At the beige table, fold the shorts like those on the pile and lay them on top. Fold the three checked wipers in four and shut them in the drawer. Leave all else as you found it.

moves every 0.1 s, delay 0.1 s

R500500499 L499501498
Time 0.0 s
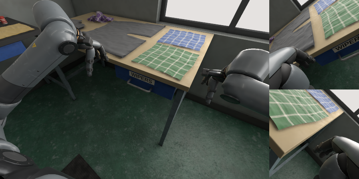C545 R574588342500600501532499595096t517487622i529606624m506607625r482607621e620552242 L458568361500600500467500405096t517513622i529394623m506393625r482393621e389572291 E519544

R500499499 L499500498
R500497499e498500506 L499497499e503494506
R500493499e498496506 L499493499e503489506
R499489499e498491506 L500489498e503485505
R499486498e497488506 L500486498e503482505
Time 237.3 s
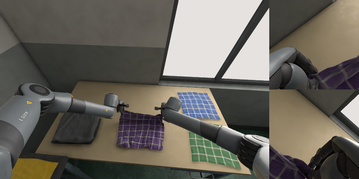C546 R548678368499599483509517598000t517541622i524556624m506558625r487551621e589593275 L475678375507598482491483402000t515454621i524443624m506444623r487449621e419569306 E505545

Re496509508 Le507506505
Re497510508 Le507507505
R501499498e497511508 Le506508505
Re497511508 L500500498e506508505
Re497512508 Le506509505
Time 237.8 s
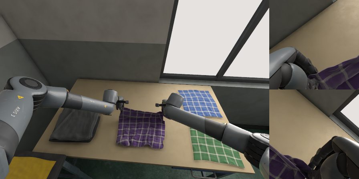C546 R548670368499599483509517598000t517541622i524556624m506558625r487551621e593589275 L475670375507598482491482402000t515454621i524443624m506444623r487449621e416562306 E505545

Re497513508 Le506509504
R500500499e497513508 Le505509504
Re497513509 Le505509504
Re498514508 Le505509504
Re498514508 L499500498e505510504
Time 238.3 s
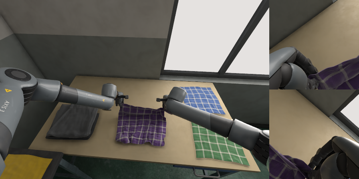C546 R548659369499599483509517598000t517541622i524556624m506558625r487551621e596585275 L475659376507598482491483402000t515454621i524443624m506444623r487449621e413554307 E505545

Re497514508 Le505511503
Re497513508 Le506511503
Re497514508 Le506511503
Re497515508 L500501498e506511503
Re497515508 Le506512503
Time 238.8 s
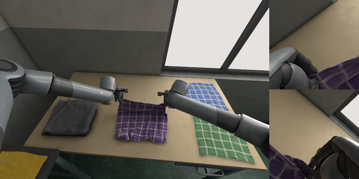C546 R548647369499599483509517598000t517541622i524556624m506558625r487551621e600580276 L475647376507598482491482402000t515454621i524443624m506444623r487449621e411546306 E505545

Re496514508 Le505512502
Re496513508 Le505512502
Re496513508 Le506512502
Re496514508 Le506513502
R500501499e496514508 L499501498e506513502
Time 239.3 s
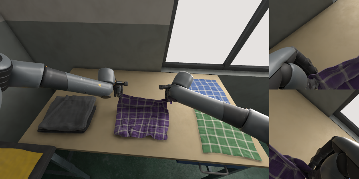C546 R548635369499599483509517598000t517541622i524556624m506558625r487551621e602576277 L475635376507598482491482402000t515454621i524443624m506444623r487449621e408538304 E505545

Re496515508 Le506513502
Re496515508 Le506514502
Re495513508 Le506514502
Re494511508 Le507512503
Re494509507 L500501498e507511504
